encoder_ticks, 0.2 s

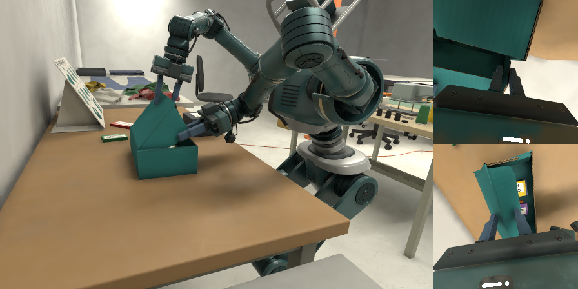R joints 128 9 -115 83 -64 73 -27, 507 -5 174, 25 1 -97, -97 -3 -25, 37. L joints 116 29 -127 135 -155 88 127, 482 122 110, 93 6 -36, -8 100 -4, 16. Torso joints 237. Base. Camera 619 817 319, -31 -90 -31, -95 31 4
3500,2155,737,2994,1325,2876,1742,37,3372,2372,601,3584,283,3055,3493,16,237,0,0,2048

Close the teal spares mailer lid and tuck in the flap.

3499,2155,735,2993,1322,2874,1743,37,3370,2373,599,3584,278,3054,3495,17,237,0,0,2048
